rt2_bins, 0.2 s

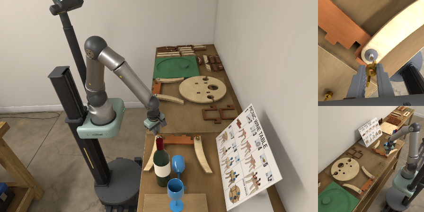R 385 -144 81, 1 10 -100, -72 -69 -7, 16. Base. Camera 501 -976 929, -8 78 -62, 100 4 -8

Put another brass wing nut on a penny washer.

0 128 126 128 128 126 150 255 128 128 128
